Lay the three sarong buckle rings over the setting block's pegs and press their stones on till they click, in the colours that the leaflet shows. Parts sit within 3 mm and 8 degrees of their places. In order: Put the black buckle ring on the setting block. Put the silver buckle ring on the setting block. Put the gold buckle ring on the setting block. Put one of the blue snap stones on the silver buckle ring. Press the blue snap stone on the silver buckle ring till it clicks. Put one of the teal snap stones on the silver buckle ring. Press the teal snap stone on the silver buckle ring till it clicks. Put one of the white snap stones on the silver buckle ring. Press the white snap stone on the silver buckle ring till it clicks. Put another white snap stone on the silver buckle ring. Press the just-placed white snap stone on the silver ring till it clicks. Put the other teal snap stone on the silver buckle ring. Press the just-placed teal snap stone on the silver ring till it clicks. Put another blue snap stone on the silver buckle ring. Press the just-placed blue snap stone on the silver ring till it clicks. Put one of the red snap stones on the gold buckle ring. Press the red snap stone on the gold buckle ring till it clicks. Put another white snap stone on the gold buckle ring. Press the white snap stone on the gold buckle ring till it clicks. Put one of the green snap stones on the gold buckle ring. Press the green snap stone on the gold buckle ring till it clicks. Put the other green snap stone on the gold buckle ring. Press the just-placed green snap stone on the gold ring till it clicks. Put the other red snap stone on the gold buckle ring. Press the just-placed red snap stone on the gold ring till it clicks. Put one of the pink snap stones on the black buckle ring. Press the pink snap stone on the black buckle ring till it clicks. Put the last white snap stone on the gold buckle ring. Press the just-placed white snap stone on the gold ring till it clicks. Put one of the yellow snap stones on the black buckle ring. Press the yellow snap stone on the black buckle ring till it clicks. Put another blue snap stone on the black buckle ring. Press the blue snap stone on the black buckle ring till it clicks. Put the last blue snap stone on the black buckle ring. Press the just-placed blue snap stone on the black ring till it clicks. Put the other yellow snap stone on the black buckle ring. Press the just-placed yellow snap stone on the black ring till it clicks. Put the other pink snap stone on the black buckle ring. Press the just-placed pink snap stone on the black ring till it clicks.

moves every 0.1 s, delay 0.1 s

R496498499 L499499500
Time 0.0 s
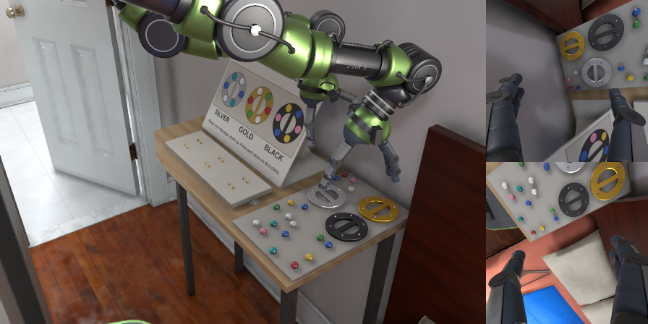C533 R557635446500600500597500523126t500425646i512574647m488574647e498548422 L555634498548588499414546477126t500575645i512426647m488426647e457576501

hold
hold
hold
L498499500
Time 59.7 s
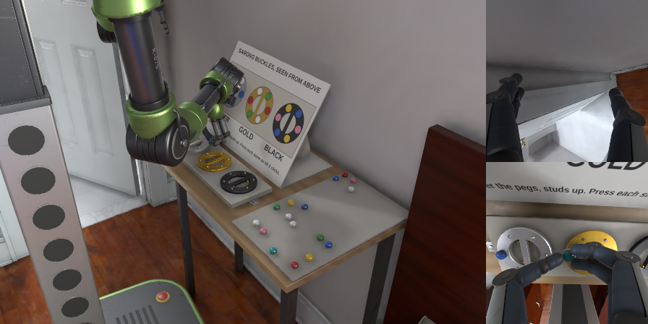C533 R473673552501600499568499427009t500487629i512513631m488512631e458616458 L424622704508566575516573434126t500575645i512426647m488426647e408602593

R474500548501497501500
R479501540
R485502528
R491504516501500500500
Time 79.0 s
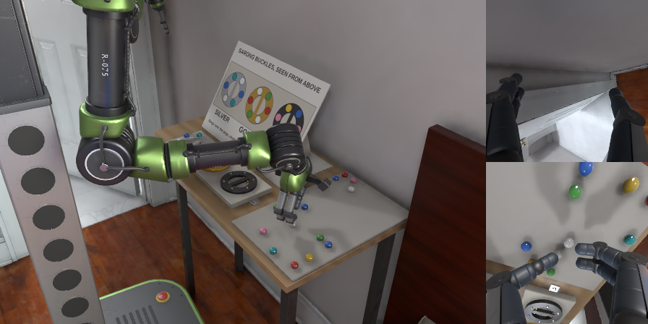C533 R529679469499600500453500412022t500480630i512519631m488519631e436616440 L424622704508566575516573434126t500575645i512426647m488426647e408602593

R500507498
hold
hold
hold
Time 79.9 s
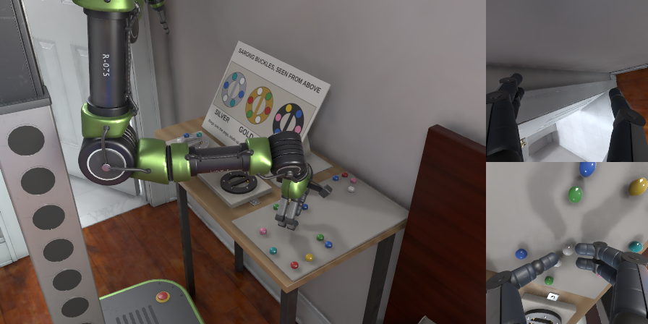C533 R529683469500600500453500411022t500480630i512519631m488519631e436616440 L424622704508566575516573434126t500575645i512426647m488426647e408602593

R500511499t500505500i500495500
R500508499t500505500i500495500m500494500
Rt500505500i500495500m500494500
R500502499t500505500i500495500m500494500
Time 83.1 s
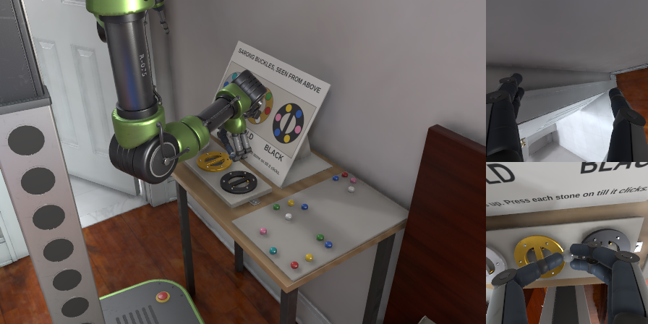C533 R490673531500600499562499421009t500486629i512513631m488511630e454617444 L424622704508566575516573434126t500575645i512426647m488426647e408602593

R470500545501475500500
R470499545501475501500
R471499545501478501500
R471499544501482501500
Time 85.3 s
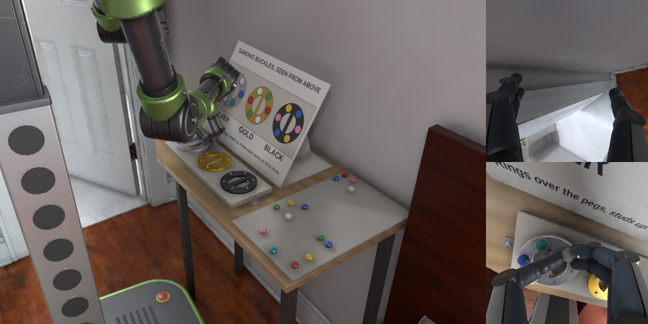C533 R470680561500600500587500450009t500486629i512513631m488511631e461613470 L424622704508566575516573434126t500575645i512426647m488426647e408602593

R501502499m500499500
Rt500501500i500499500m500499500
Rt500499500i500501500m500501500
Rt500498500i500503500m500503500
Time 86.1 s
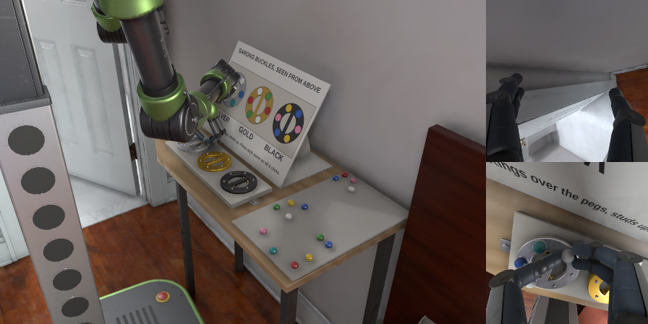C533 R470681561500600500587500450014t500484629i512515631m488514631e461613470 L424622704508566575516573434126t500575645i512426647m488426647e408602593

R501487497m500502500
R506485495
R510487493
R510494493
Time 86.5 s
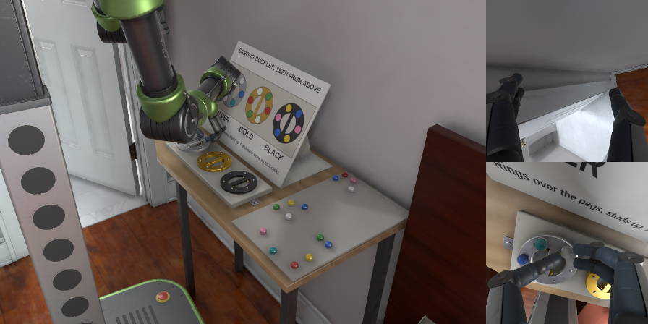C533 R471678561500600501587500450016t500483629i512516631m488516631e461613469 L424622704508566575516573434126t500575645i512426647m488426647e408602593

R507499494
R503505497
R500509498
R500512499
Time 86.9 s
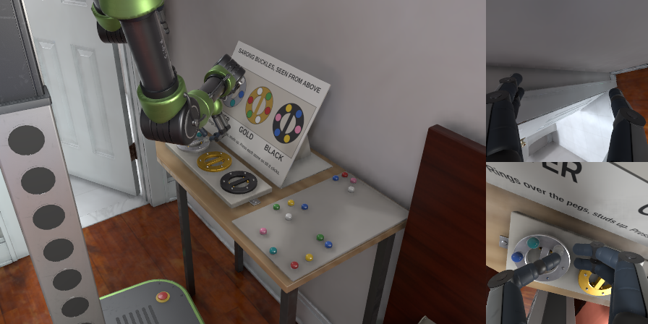C533 R474678559500600500587500450016t500483629i512516631m488516631e462613468 L424622704508566575516573434126t500575645i512426647m488426647e408602593

R500514498
R500513498499500500500
Rt500497504
R501510497t500496506
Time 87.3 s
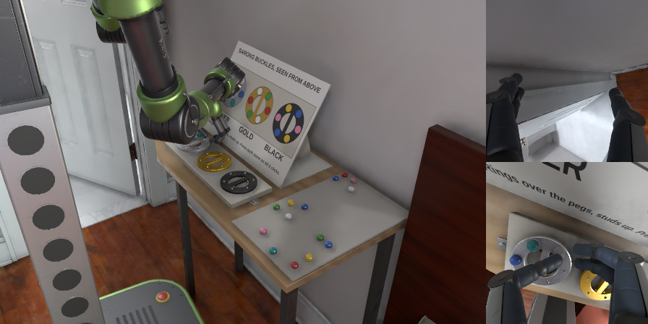C533 R473679560500600501587501450013t500486625i512516631m488516631e462613469 L424622704509566575516573434126t500575645i512426647m488426647e408602593

Rt500494507
Rt500493508
Rt500491509
R501506496t500486510i500503500m500503500
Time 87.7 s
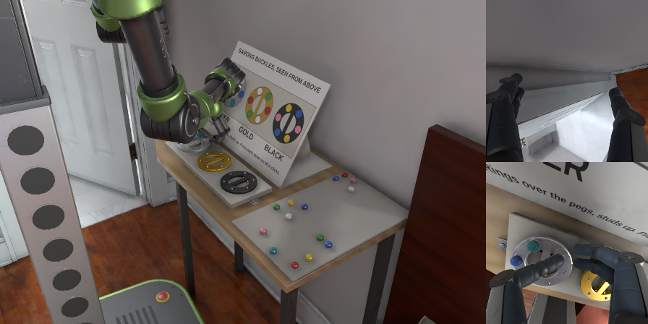C533 R473679560499600501587501450012t500487625i512516631m488516631e462613469 L424622704509566575516573434126t500575645i512426647m488426647e408602593

R501500496t500485510
R502494493t500483510
R503489488499502499500t500484509
R506487477499505499500t500486506
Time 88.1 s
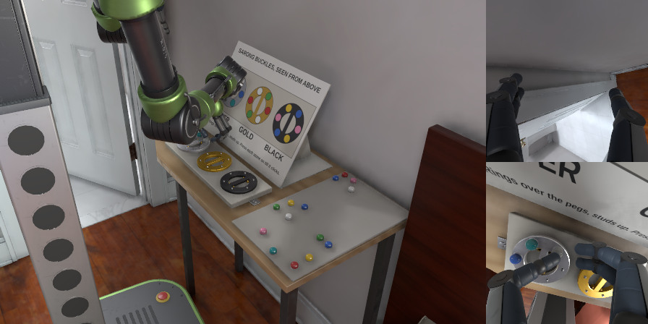C533 R474677559500600500587501450026t500475634i512519631m488519631e462614468 L424623704508566575516573434126t500575645i512426647m488426647e408602593

R511486462500509499500t500498500
R517488449500513500500t500507495
R521493439500515500500t500509495
R523497434500517500500t500507496
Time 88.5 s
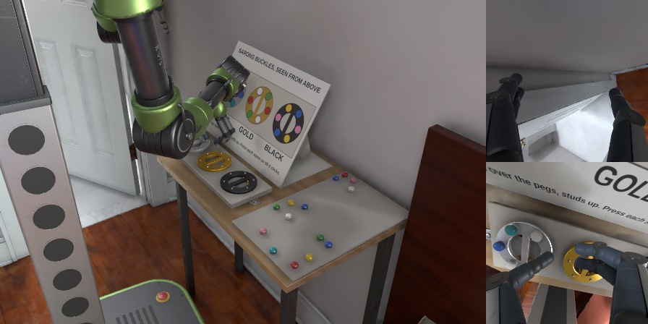C533 R479673545500600500580500440026t500476632i512519631m488519631e458616455 L424622704509566575516573434126t500575645i512426647m488426647e408602593

R524499433500517500500
R524500432500517500500
R524500433499517500500
R524500432499517499500
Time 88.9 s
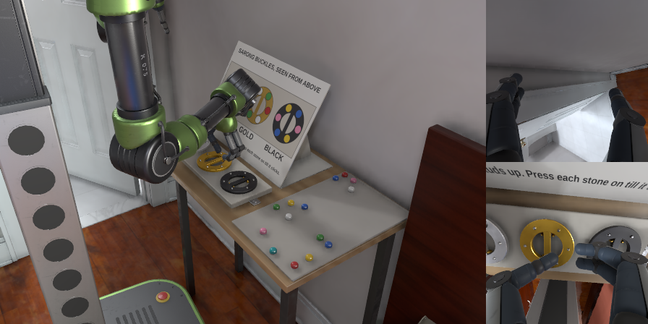C533 R487673523499600501567501426022t500480630i512519631m488519631e450617438 L424622704509566575516573434126t500575645i512426647m488426647e408602593

R524500432499517499500
R524500432499517499500
R524500432499517499500
R524500432499517499500
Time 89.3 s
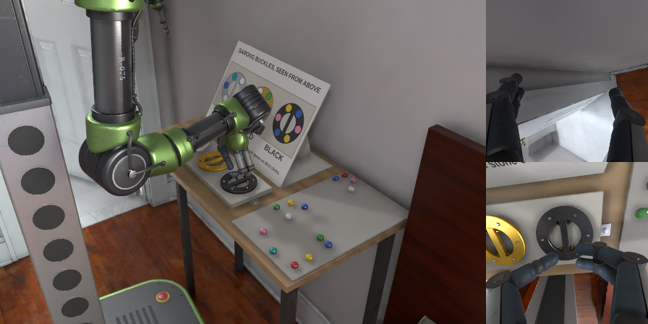C533 R496673498500600501549501413022t500480630i512519631m488519631e438615430 L424622704509566575516573434126t500575645i512426647m488426647e408602593

R524500432499517500500
R525500432499517500500
R525500432499517500500
R525501432499517499500
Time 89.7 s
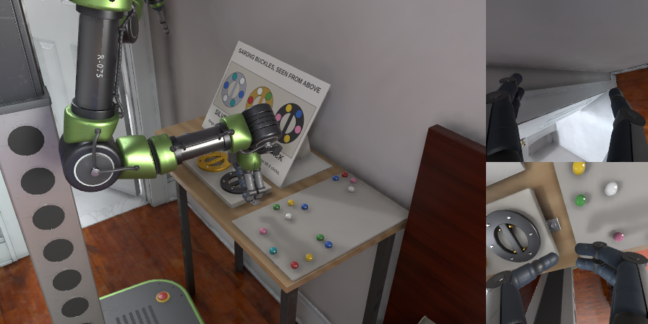C533 R503673479499600501533501406022t500480630i512519631m488519631e428613434 L424622704509566575516573434126t500575645i512426647m488426647e408602593

R525501432499517499500
R524502434499515499500
R523504438499510500500
R520508446499506500500
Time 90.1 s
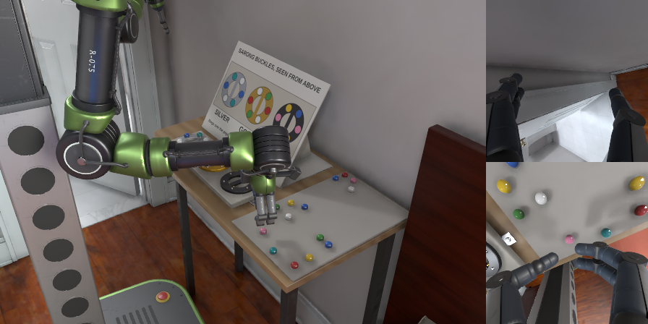C533 R512674456500600501516501401022t500480630i512519631m488519631e428614444 L424622704509566575516573434126t500575645i512426647m488426647e408602593

R516514457
R511516470
R506516483
R502512492
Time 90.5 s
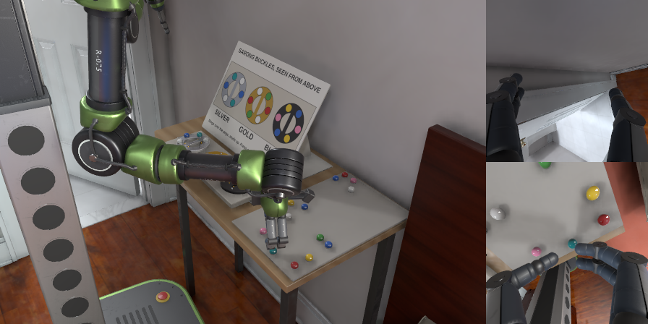C533 R515678447500600501514501401022t500480630i512519631m488519631e434615447 L424622704508566575516573434126t500575645i512426647m488426647e408602593

R500508497
R500504498
hold
hold
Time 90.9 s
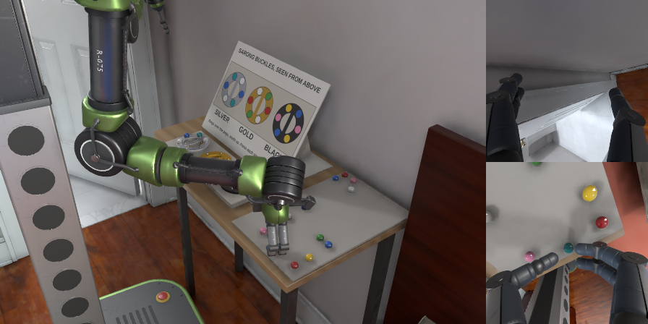C533 R515680446500600500514500401022t500480630i512519631m488519631e435615447 L424622704508566575516573434126t500575645i512426647m488426647e408602593

hold
R500505499
R500509499
R500513499
R500513499t500505500i500496500m500495500
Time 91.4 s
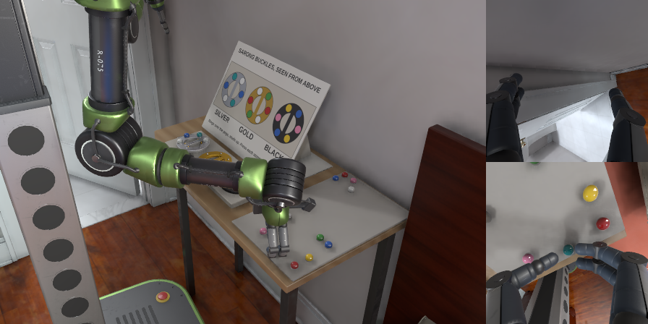C533 R515682446500600500514500401022t500480630i512519631m488519631e435615447 L424622704508566575516573434126t500575645i512426647m488426647e408602593

R500511499i500495500
R499508499t500506500i500495500m500495500
Rt500506500i500495500m500494500
R500503499t500506500i500495500m500494500
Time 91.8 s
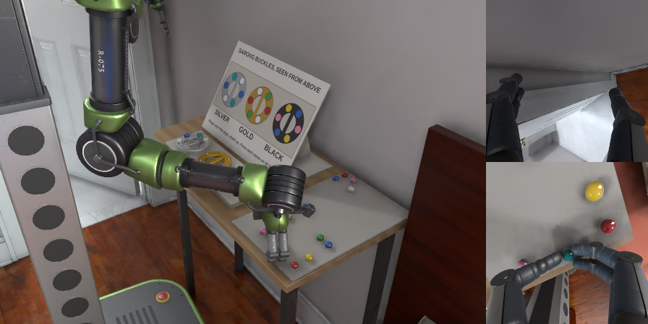C533 R516685446500600500514500401010t500486630i512513631m488513631e435615447 L424622704508566575516573434126t500575645i512426647m488426647e408602593

Rt500503500i500495500m500497500
Rt500501499i500499500m500498499
Rt500503498i500499499m500497498
Ri500499498
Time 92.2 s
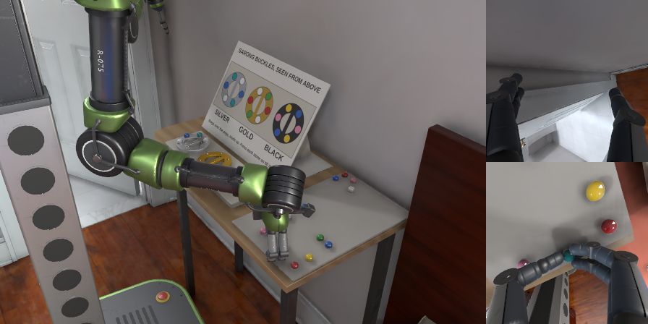C533 R516685446500600500515500401009t500487630i512512631m488513632e435616447 L424622704508566575516573434126t500575645i512426647m488426647e408602593

hold
hold
R499495499
R499488500
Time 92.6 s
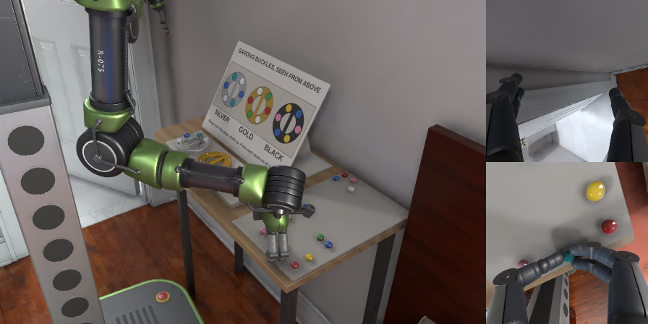C533 R516685446500600500514500401008t500487629i512512630m488513631e435616447 L424622704508566575516573434126t500575645i512426647m488426647e408602593

R496478505500497500500
R491471513500494500500
R483471528500489500500
R475476541500485500500
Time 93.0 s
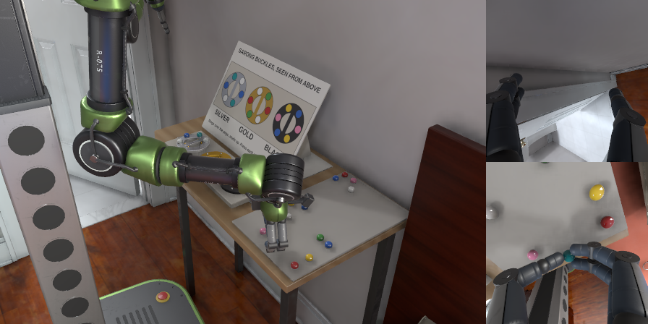C533 R513677450500600500520500402008t500487629i512512630m488513632e432615446 L424622704508566575516573434126t500575645i512426647m488426647e408602593

R470484552500482500500
R471491549500483500500
R480496533501488500500
hold
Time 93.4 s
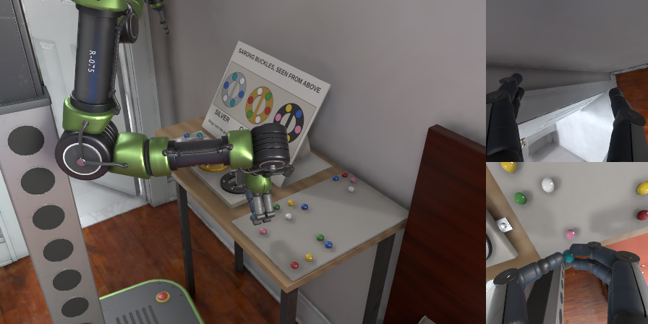C533 R504673466500600499538499408008t500487629i512512630m488513632e426613440 L424622704508566575516573434126t500575645i512426647m488426647e408602593

R497500504
hold
hold
hold
R499500505500498500500
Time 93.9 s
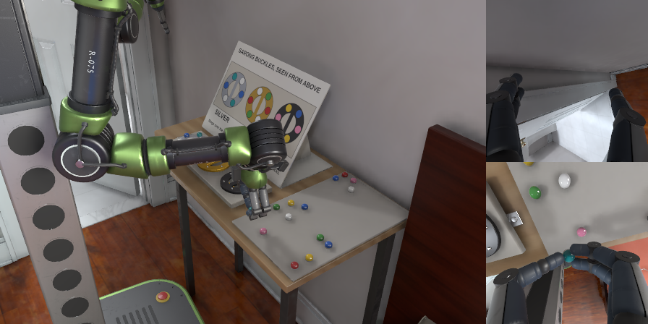C533 R504673467500600500539500408008t500487629i512512630m488513632e425613439 L424622704508566575516573434126t500575645i512426647m488426647e408602593

R498500513500497500500
R496500528500494500500
R493500541501491500500
R486500553501488500500
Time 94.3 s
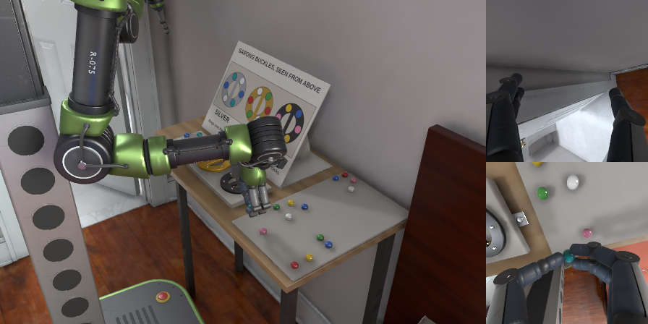C533 R503673472500600499543500410008t500487629i512512630m488513632e427613436 L424622704508566575516573434126t500575645i512426647m488426647e408602593

R479500559501486500500t500502500i500499500m500496498
R470499562501485500500
R465499562501485500500
R461499561501485500500
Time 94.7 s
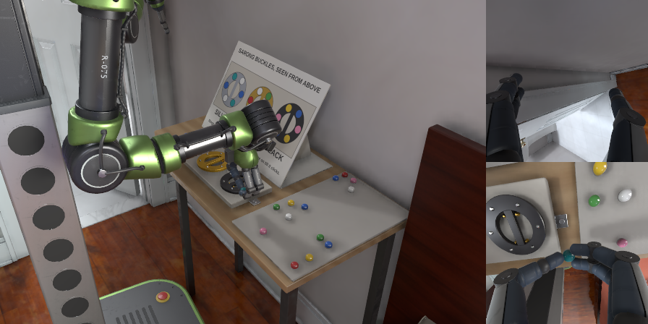C533 R496673492501600499556499417008t500487630i512513631m488513632e435615430 L424622704508566575516573434126t500575645i512426647m488426647e408602593

R460500559501485501500
R459499559502485501500
R459500558502484501500
R458499559501484501500
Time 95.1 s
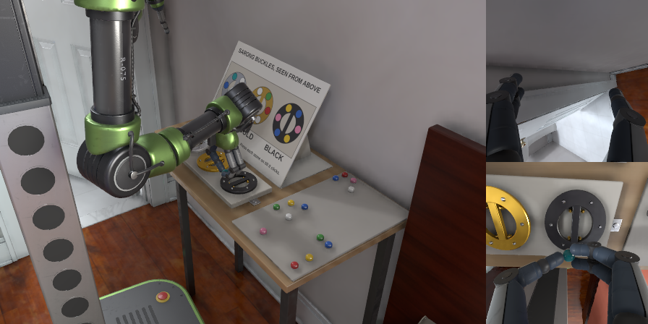C533 R482673514500600499571499430008t500487630i512513631m488513632e445616431 L424622704508566575516573434126t500575645i512426647m488426647e408602593

R458499559501484501500
R458499559501485501500
R459499558501486500500
R462499554501488500500
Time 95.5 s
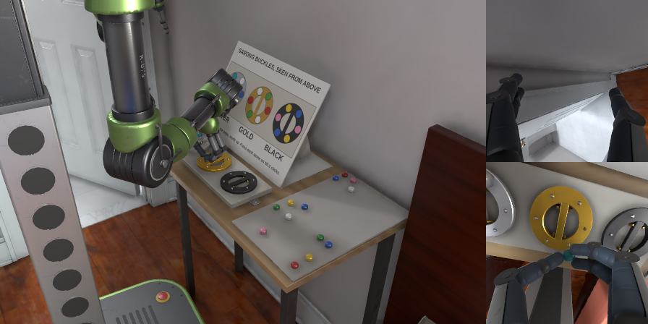C533 R470673531500600499581499442008t500487630i512513631m488513632e453617442 L424622704508566575516573434126t500575645i512426647m488426647e408602593

R465499548501490501500
R471500540501494501500
R477501532
R485503520
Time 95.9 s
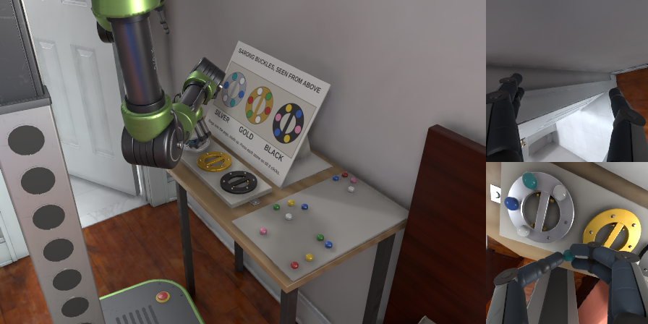C533 R459674547500600500587499451008t500487630i512513631m488513632e456616455 L424622704508566575516573434126t500575645i512426647m488426647e408602593

R492505511
R497506503
hold
R500503499
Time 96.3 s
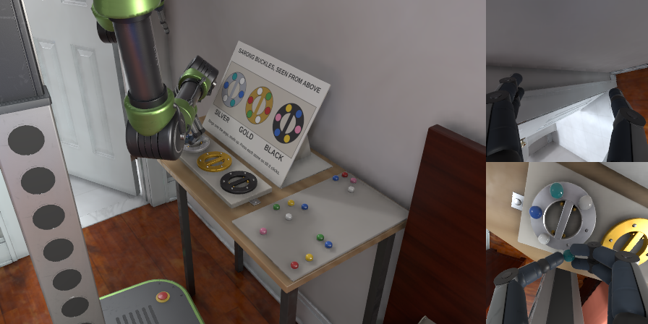C533 R456675551500600500587500451008t500487630i512513631m488513632e456616457 L424622704508566575516573434126t500575645i512426647m488426647e408602593

hold
hold
hold
hold
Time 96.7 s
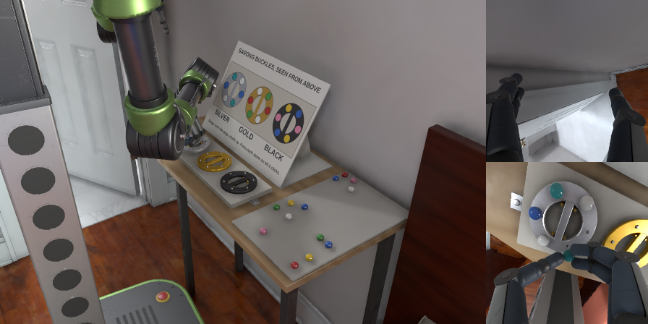C533 R456676551500600500587500451008t500487630i512513631m488513632e456616457 L424622704508566575516573434126t500575645i512426647m488426647e408602593

R499504500
R499508500
R499511501
R499510500
R499509500
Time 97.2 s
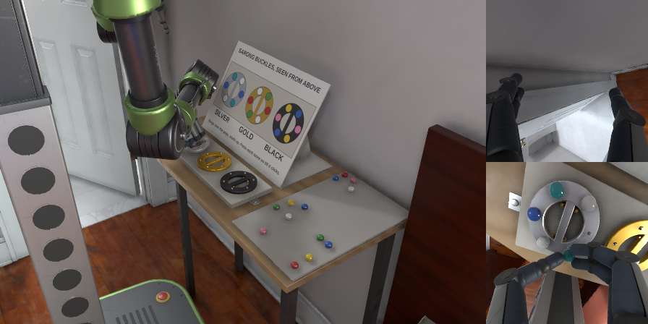C533 R456679552500600500587500451008t500487630i512513631m488513632e456616458 L424622704508566575516573434126t500575645i512426647m488426647e408602593

R499506499
R499504499
Rt500502499m500497498
Rt500501500i500499500m500499500
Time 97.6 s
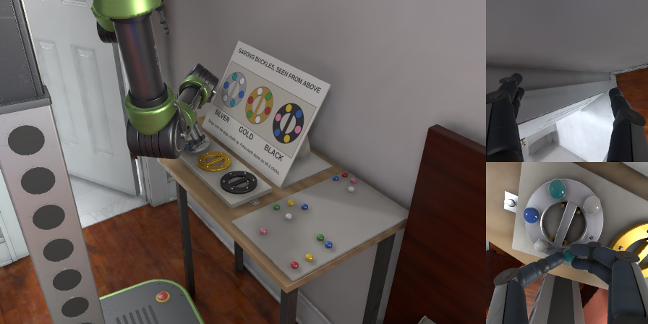C533 R456681552500600500587500451008t500487630i512513631m488513631e456616458 L424622704508566575516573434126t500575645i512426647m488426647e408602593

Rt500499500i500501500m500501500
Rt500498500i500502500m500502500
R500501498t500496500i500504500m500504500
Ri500504500
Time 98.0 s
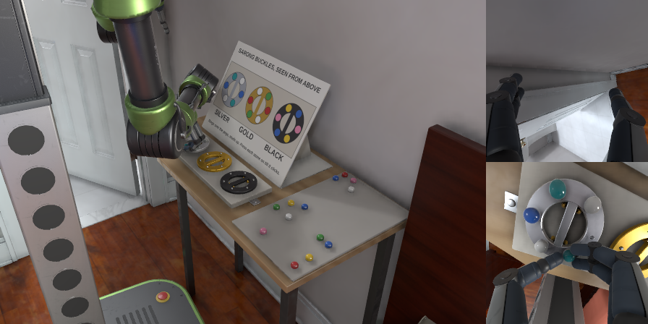C533 R456681552500600500587500451011t500486630i512514631m488514631e456616458 L424622704508566575516573434126t500575645i512426647m488426647e408602593

Rt500497500
Rt500497500i500501500
R499499499
R500493499t500497501
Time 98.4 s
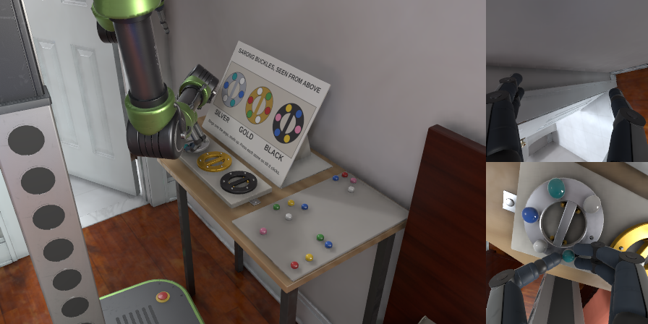C533 R456681552500600500587500451017t500483630i512517631m488517632e456616458 L424622704508566575516573434126t500575645i512426647m488426647e408602593

R502488498t500498501
R507485495t500499500i500499500
R512488491t500501500m500499500
R511493492t500502499m500499499
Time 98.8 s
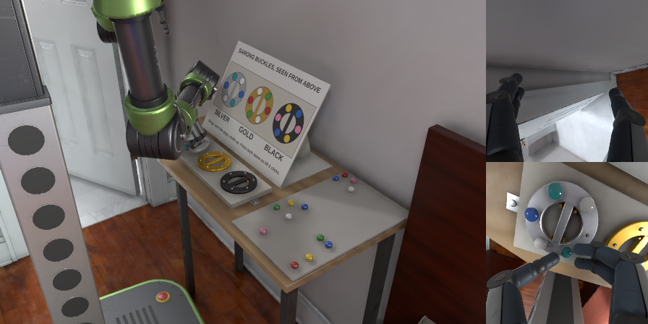C533 R458677551500600500587500451018t500481630i512516631m488517632e456616457 L424622704508566575516573434126t500575645i512426647m488426647e408602593

R508499494
R503504498
R501509499
R500512499
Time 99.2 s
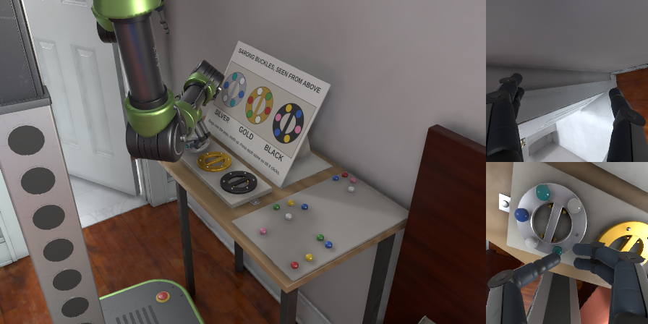C533 R459678550500600500587500451016t500483629i512516631m488516631e456616456 L424622704508566575516573434126t500575645i512426647m488426647e408602593

R500514499
R500514498t500498502
Rt500496504
Rt500495506
